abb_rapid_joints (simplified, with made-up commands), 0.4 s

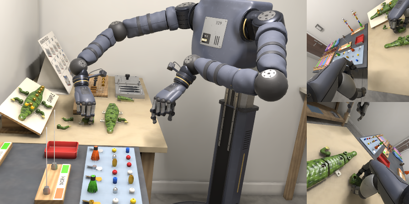R joints 68 42 -95 69 120 -47 -73, 562 -196 18, 0 0 -100, 15 99 0, 16, tips 15 25 124, 15 68 126, 6 43 74, -10 40 66, -22 39 59. L joints 57 41 -87 130 22 -90 88, 420 100 103, 0 0 -100, -100 0 0, 34, tips 15 -13 124, 15 -80 125, 6 -43 74, -10 -41 66, -21 -39 60. Torso joints 794. Base. Camera 1177 1020 527, -58 -76 -29, -81 59 9
T_ROB_R: MoveAbsJ [67.5,41.5,-95.0,69.4,120.1,-47.4,-73.3], v10, fine, tool0;
T_ROB_R: g_MoveTo 16.2;
T_ROB_R: Set_thumb [14.9,24.6,124.5];
T_ROB_R: Set_index [14.8,68.2,125.8];
T_ROB_R: Set_middle [6.3,43.4,73.7];
T_ROB_R: Set_ring [-9.9,40.2,66.4];
T_ROB_R: Set_little [-21.7,39.4,59.2];
T_ROB_L: MoveAbsJ [56.8,40.6,-87.4,130.1,21.5,-90.1,87.8], v10, fine, tool0;
T_ROB_L: g_MoveTo 34.0;
T_ROB_L: Set_thumb [15.3,-12.7,124.1];
T_ROB_L: Set_index [15.1,-80.2,125.5];
T_ROB_L: Set_middle [6.3,-43.2,73.9];
T_ROB_L: Set_ring [-9.8,-40.6,66.2];
T_ROB_L: Set_little [-21.1,-39.0,59.5];
Set_torso [794.4];
Set_base [0.0,0.0,0.0];

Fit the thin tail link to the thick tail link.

T_ROB_R: g_MoveTo 0.2;
T_ROB_R: Set_thumb [16.0,38.6,121.4];
T_ROB_R: Set_index [17.0,53.1,121.7];
T_ROB_R: Set_middle [6.3,43.4,70.7];
T_ROB_R: Set_ring [-9.9,40.2,62.4];
T_ROB_R: Set_little [-20.5,39.5,55.8];
T_ROB_L: Set_thumb [15.0,-12.5,124.1];
T_ROB_L: Set_index [14.7,-80.4,125.4];
T_ROB_L: Set_middle [6.3,-43.7,73.4];
T_ROB_L: Set_ring [-9.9,-40.6,65.7];
T_ROB_L: Set_little [-21.5,-38.7,59.0];
